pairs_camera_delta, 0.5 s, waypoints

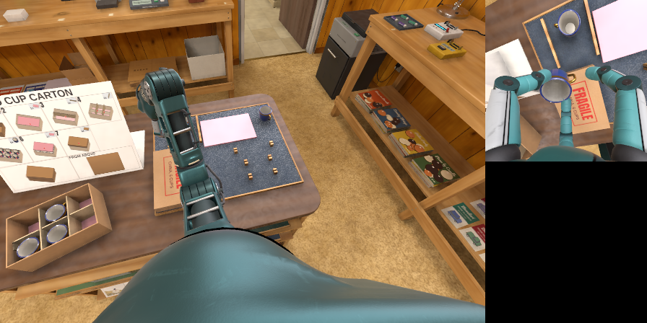R -241 -126 677, -8 31 95, 80 59 -13, 58, tips 0 -34 152, 36 21 152, -32 18 154. Base. Camera 658, 0 -55 -83

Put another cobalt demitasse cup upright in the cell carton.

position x=-140 y=+84 z=-86 rotation rx=+18.0 ry=-22.4 rz=-11.4 grip=-15 thumb thumb_x=+0 thumb_y=+5 thumb_z=-1 index index_x=+0 index_y=+0 index_z=+0 middle middle_x=+5 middle_y=-4 middle_z=-1 | base forward=+0 left=+0 turn_left=+0.0
